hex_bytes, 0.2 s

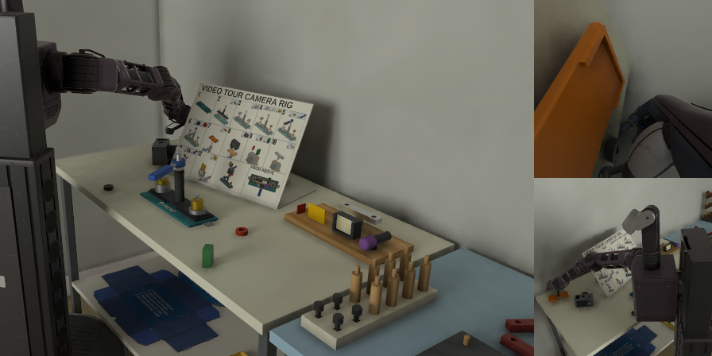R -177 620 2099, 70 71 -9, 12 0 99, 31, tips 13 10 104, 13 70 106, 5 37 63, -8 34 56, -18 33 50. Base. Camera 636, 1 34 94, 100 -3 0

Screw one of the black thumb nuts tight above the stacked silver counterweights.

7F87FE8227FA7FC805AB780081F8008007EF8008007FA7F4800800800800800800800800800
